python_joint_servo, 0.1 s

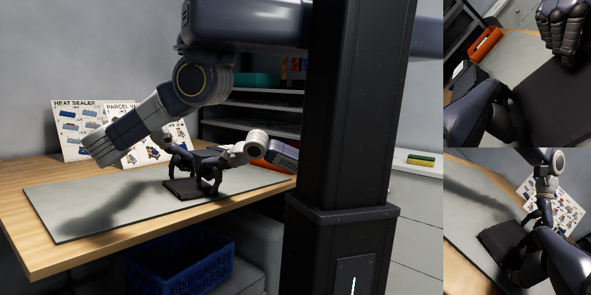R joints 14 14 -78 108 -14 -64 34, 365 124 36, 23 17 -96, 78 56 29, 23, tips 15 21 124, 15 74 126, 6 44 74, -10 40 66, -21 39 60. L joints 49 58 -77 75 87 -73 -62, 513 175 24, 1 1 -100, -19 98 1, 37, tips 14 -11 125, 13 -83 126, 6 -43 69, -10 -40 61, -21 -40 56. Torso joints 622. Base. Camera -546 366 363, 93 -30 -20, -30 -95 4
right.servo_j([0.244, 0.237, -1.353, 1.885, -0.249, -1.123, 0.598])
right.gripper.move(0.023)
right.move_thumb(0.015, 0.021, 0.124)
right.move_index(0.015, 0.074, 0.126)
right.move_middle(0.006, 0.044, 0.074)
right.move_ring(-0.010, 0.040, 0.066)
right.move_little(-0.021, 0.039, 0.060)
left.servo_j([0.848, 1.009, -1.343, 1.305, 1.517, -1.280, -1.080])
left.gripper.move(0.037)
left.move_thumb(0.014, -0.011, 0.125)
left.move_index(0.013, -0.083, 0.126)
left.move_middle(0.006, -0.043, 0.069)
left.move_ring(-0.010, -0.040, 0.061)
left.move_little(-0.021, -0.040, 0.056)
torso.move(0.622)
base.move(0.000, 0.000, 0.000)

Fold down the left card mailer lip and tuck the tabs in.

right.servo_j([0.248, 0.240, -1.352, 1.882, -0.252, -1.112, 0.594])
right.gripper.move(0.008)
right.move_thumb(0.012, 0.036, 0.121)
right.move_little(-0.022, 0.039, 0.060)
left.servo_j([0.848, 1.007, -1.347, 1.310, 1.518, -1.286, -1.084])
left.gripper.move(0.044)
left.move_thumb(0.015, -0.005, 0.125)
left.move_index(0.015, -0.088, 0.126)
left.move_middle(0.006, -0.043, 0.067)
left.move_ring(-0.010, -0.041, 0.060)
left.move_little(-0.021, -0.040, 0.055)
